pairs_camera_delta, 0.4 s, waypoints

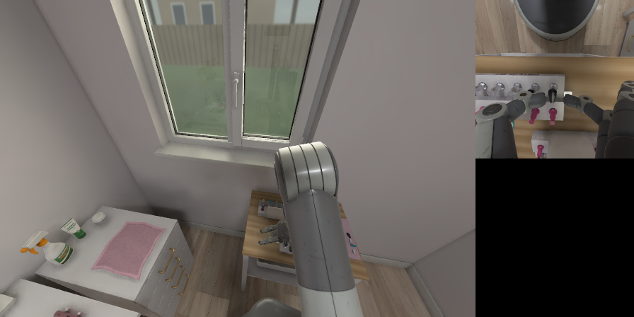R 243 428 806, 3 79 61, -97 -12 20, 28, tips 0 -27 157, 30 121 161, 0 25 160, -30 121 161. Base. Camera 891, 0 -79 -62

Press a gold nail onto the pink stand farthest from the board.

position x=+30 y=-16 z=-14 rotation rx=+0.1 ry=+16.2 rz=+13.3 grip=+1 thumb thumb_x=+0 thumb_y=-1 thumb_z=+0 index index_x=+0 index_y=+3 index_z=-3 middle middle_x=+0 middle_y=+1 middle_z=+0 ring ring_x=+0 ring_y=+4 ring_z=-4 | base forward=+0 left=+0 turn_left=+0.0
